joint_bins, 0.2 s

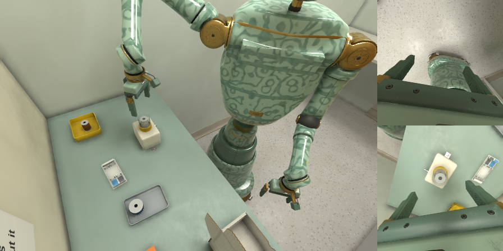R joints 9 123 -33 125 123 -60 125, 285 -472 1053, -1 0 -100, 100 -3 -1, 110. L joints 8 2 -14 85 36 -106 48, 372 175 717, 0 0 -100, 0 -100 0, 110. Torso joints 396. Base. Camera 784 -182 1554, -65 -12 -75, -23 97 5

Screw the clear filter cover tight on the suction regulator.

done
